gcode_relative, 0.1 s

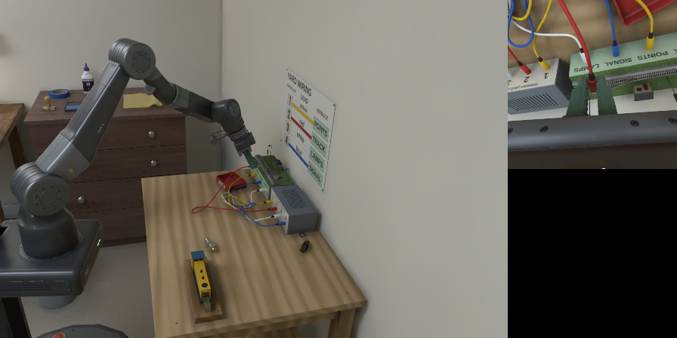R 662 340 130, 43 1 -90, -4 100 -1, 11. Base. Camera 533 -1015 815, 9 88 -46, 100 -8 4

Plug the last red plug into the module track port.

G91 G1 X-6.3 Y22.4 Z-5.1 A0.2 B0.5 C1.0 S0.0
